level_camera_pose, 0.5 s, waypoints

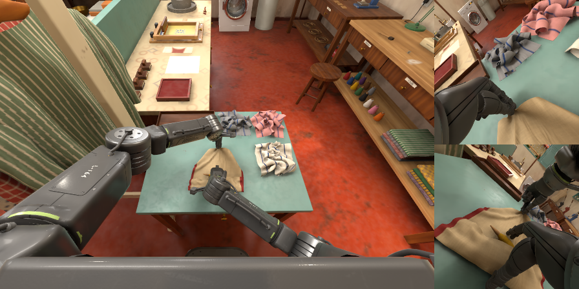R -11 681 292, -2 100 3, 7 -3 100, 81, tips 13 -10 103, 20 90 104, 5 90 105, -8 34 55, -18 33 50. L 7 658 460, 6 97 -24, -3 -24 -97, 0, tips 12 -35 106, 21 -39 104, 4 -41 106, -9 -36 47, -18 -35 43. Base. Head 0 54. Camera 1498, 0 82 58, 100 0 0
R497670323498600503507497600081t500500500i500500500m500500500r500500500l500500500 L502664365506597476497476403000t500500500i500500500m500500500r500500500l500500500 B500500500 E500500

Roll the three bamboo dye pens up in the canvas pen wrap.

R497670322498600503507497600073t500507502i500492502m500494500r500500499l500500499 Lt503482494i497506497m501508496r500501500l501501500 E501500
